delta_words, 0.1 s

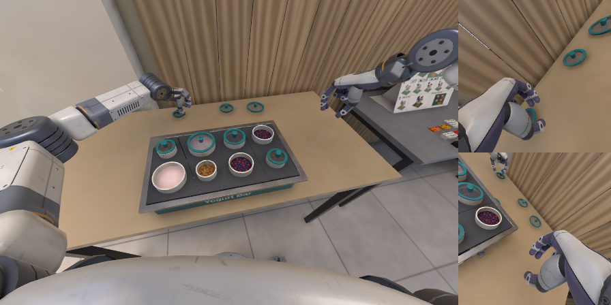R 332 298 414, -1 100 0, -52 -1 85, 33, tips 15 23 124, 23 71 125, 6 71 125, -10 40 66, -21 39 59. L -211 446 629, 4 99 15, -23 16 -96, 33, tips 15 -23 124, 24 -71 125, 7 -71 125, -10 -41 66, -22 -39 59. Base. Camera 534, 0 78 62, 100 0 0

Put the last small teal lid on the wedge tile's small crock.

R right 0t500500500i500500500m500500500l500500500 L left 38 down 16 away 36 tipaway 1 ccw 3 open 1t500500500i500500500m500500500l500500500 B500500500
